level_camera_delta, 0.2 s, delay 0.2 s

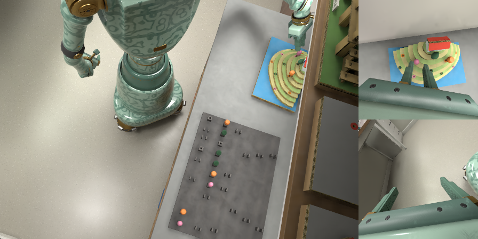R -356 1416 908, -11 53 84, 87 47 -18, 110. L 626 958 711, 39 87 -32, -65 1 -76, 24. Base. Camera 1945, 11 93 35, 99 -11 0

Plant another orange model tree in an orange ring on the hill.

R500500500 L447497450500529503507 B500500500
